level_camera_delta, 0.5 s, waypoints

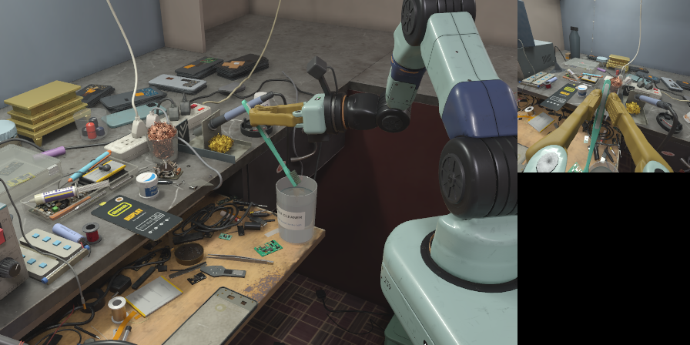R -9 365 839, -93 15 32, 34 12 93, 8. Camera 616, -1 49 87, 100 3 0

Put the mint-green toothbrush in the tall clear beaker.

R523494525521529513498
